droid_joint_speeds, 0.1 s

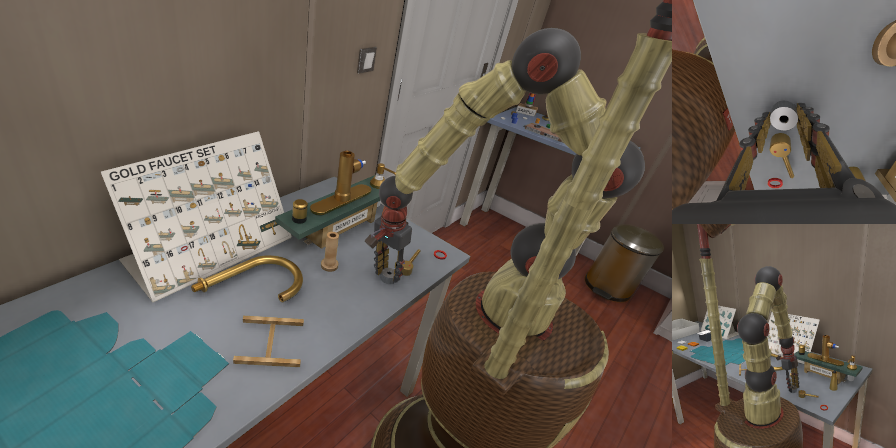R joints -20 -9 45 117 -16 31 122, 360 79 33, -1 -15 -99, 100 3 -1, 41. Torso joints 111. Base. Camera -162 857 818, 57 -59 -57, -67 -74 9

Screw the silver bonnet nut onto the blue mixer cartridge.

[0.00, -0.10, -0.10, 0.05, 0.07, 0.14, -0.08, 0.76, 0.000, 0.000, 0.000, 0.00]
